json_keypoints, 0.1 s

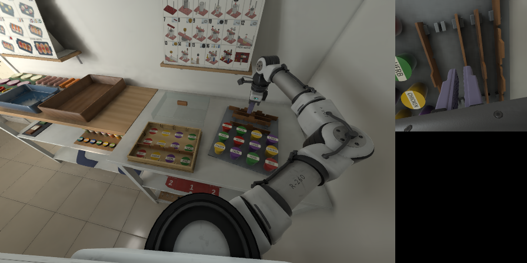R 793 -232 91, 0 1 -100, 96 -29 -1, 10. Base. Camera 248 5 533, 65 4 -76, 6 -100 0
{"arm": {"points": [793.6, -232.7, 211.5, 779.0, -227.5, 91.6, 807.4, -236.0, 91.4]}, "base": [0.0, 0.0, 0.000]}

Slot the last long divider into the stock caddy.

{"arm": {"points": [821.2, -277.9, 212.5, 807.8, -273.4, 92.4, 836.2, -282.5, 92.6]}}
